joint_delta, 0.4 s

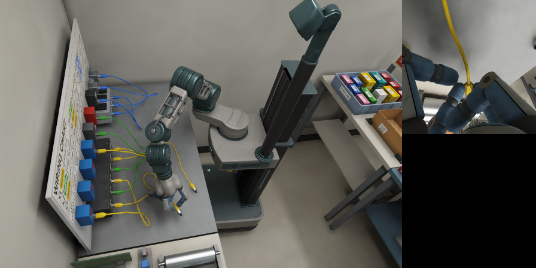R joints 30 -84 36 90 -27 42 -88, 371 364 888, -21 30 -93, -93 25 28, 33, tips 0 -31 128, -24 0 98, 0 21 154, -21 0 154. Torso joints 569. Base. Camera 414 835 1916, -15 -62 -77, -99 12 10

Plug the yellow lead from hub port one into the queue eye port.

R493493423516567561650485t500500500i500500500m500489494r511500495 B500500500
